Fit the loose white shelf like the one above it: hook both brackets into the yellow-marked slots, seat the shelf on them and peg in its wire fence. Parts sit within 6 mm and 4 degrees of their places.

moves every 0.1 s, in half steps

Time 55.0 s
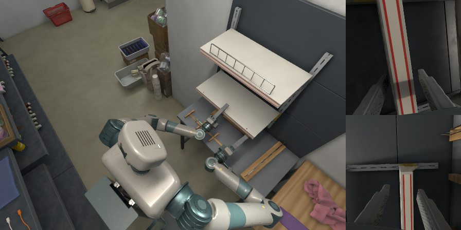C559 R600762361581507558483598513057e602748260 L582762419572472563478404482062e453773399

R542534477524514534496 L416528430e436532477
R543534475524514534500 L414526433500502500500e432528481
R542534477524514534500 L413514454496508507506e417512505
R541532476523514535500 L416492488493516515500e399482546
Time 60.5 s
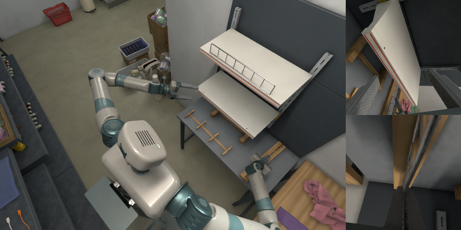C559 R652812349567557547442500582004e598749236 L528741434594534508534406503100e382702437

R498418499500498500500
R496402495e527450483
R490388494500494500500e530440478
R486382489500492500500e528436470
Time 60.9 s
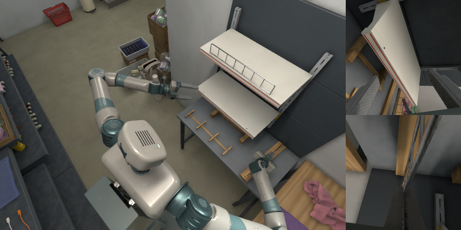C559 R651794348566558548440500580004e603741233 L528740434594534508534406503100e382701437

R482376487501490498500e526434465
R480374483501488498500
R478374482501488498500
R478372482500488500500
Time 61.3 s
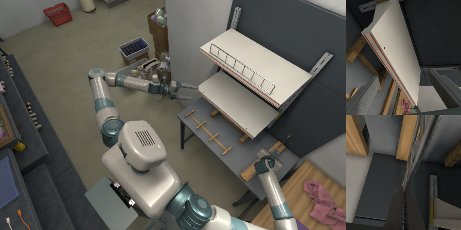C559 R648772346562558553435501576004e607728226 L528740434594534508534406503100e382702437

R477372484502488501500
R478372486502486501500
R476374490501484498500e510434476
R470376496501482498500e510436480
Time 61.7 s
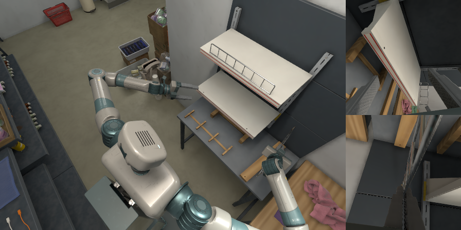C559 R644752344558558558429500571004e609716220 L528740434594534508534406503100e382702437

R457390513501474498500e509446489
R443412535500464500500
R438442556500458500500
R435470568502458501500
